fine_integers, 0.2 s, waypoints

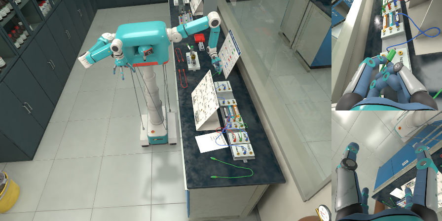R 401 -120 1290, 0 0 -100, 0 100 0, 126, tips 0 -73 123, 72 0 123, 0 72 123, -72 0 123. L 154 643 1026, 81 24 -53, 41 -88 24, 0, tips 0 -18 96, 8 0 123, 0 17 68, -8 0 123. Base. Camera 1650 225 2226, -67 -4 -74, 3 100 -8
40072,-12018,128976,1,-31400,1,12610,0,-7259,12320,7238,0,12328,0,7240,12327,-7239,0,12327,15439,64273,102613,-26368,-7695,-15240,0,0,-1762,9584,803,0,12310,0,1655,6792,-776,0,12348,0,0,0

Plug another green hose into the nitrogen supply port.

40051,-12020,128985,2,-31402,0,12610,0,-7253,12323,7235,0,12329,0,7235,12329,-7235,0,12329,16735,66624,104519,-25948,-4367,-14609,0,0,-2332,8517,-400,0,11579,0,1753,7880,327,0,11712,-43,1,0
